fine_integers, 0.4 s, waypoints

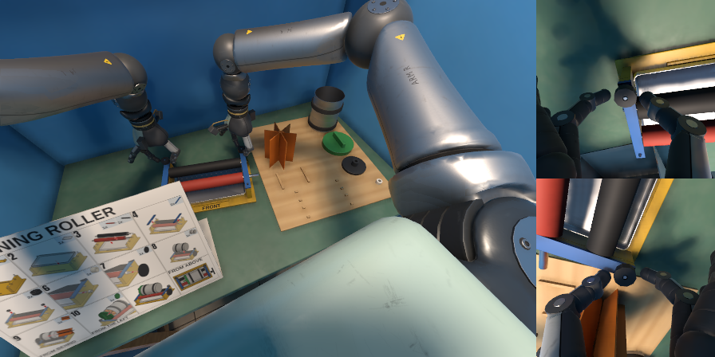R 605 -173 920, 4 3 -100, 98 19 4, 35, tips 0 -27 145, 23 97 134, 0 26 147, -23 97 134. L 670 79 920, 3 5 -100, -50 -86 -6, 35, tips 0 27 144, 23 -99 132, 0 -26 146, -23 -98 133. Base. Head -27 54. Camera 122 -34 1414, 53 -27 -81, -45 -89 0
60495,-17252,92047,19891,24219,773,3549,0,-2749,14482,2303,9665,13387,0,2571,14659,-2303,9713,13362,67030,7868,91989,-29783,8086,-218,3496,0,2671,14430,2303,-9869,13215,0,-2595,14626,-2303,-9817,13284,0,0,0,-4668,9366

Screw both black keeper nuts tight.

60565,-17192,92044,10765,29568,735,3565,0,-2823,14474,2303,10275,12929,0,2556,14666,-2303,10186,12961,67099,7808,92026,-30718,-2262,7,3481,0,2611,14421,2303,-10213,12937,0,-2555,14617,-2303,-10241,12913,2,-11,3,-4668,9366
